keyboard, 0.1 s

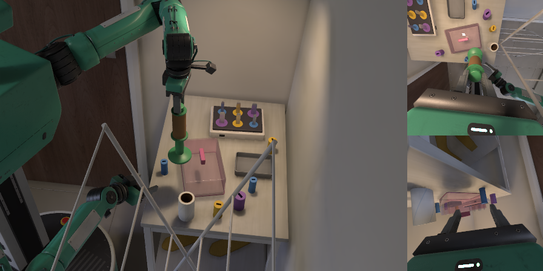R -155 1244 983, 55 47 69, -78 -1 63, 70. L -42 933 1037, 1 100 -1, -22 0 -98, 31. Base. Camera 1334, 2 72 70, 100 -3 0

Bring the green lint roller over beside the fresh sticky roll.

L> a15 f19 s2 e9 x31
